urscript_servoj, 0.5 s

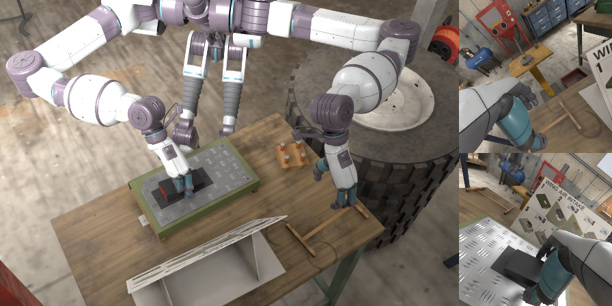R joints 119 34 -84 113 64 -64 41, 699 73 99, 3 2 -100, 74 68 3, 49, tips 22 11 153, 22 105 155, 9 55 89. L joints 150 73 -106 104 74 -90 71, 706 506 205, -13 -12 -98, -72 -67 17, 68, tips 22 -13 153, 33 -102 155, 9 -102 154. Torso joints 349. Base. Camera 1430 373 1255, -60 -12 -79, -19 98 0
servoj([2.0836, 0.5948, -1.4667, 1.9755, 1.1243, -1.1212, 0.7142]) # right
rq_move(150) # right
set_thumb([0.022, 0.011, 0.153]) # right
set_index([0.022, 0.105, 0.155]) # right
set_middle([0.009, 0.055, 0.089]) # right
servoj([2.6229, 1.2799, -1.8444, 1.8160, 1.2959, -1.5744, 1.2474]) # left
rq_move(108) # left
set_thumb([0.022, -0.013, 0.153]) # left
set_index([0.033, -0.102, 0.155]) # left
set_middle([0.009, -0.102, 0.154]) # left
set_torso([0.349])
set_base([0.000, 0.000, 0.0000])

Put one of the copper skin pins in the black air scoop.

servoj([2.0938, 0.5916, -1.4599, 1.9750, 1.1352, -1.1337, 0.7120]) # right
set_thumb([0.022, 0.010, 0.153]) # right
set_index([0.022, 0.106, 0.155]) # right
set_middle([0.009, 0.054, 0.092]) # right
set_base([0.000, 0.000, -0.0002])
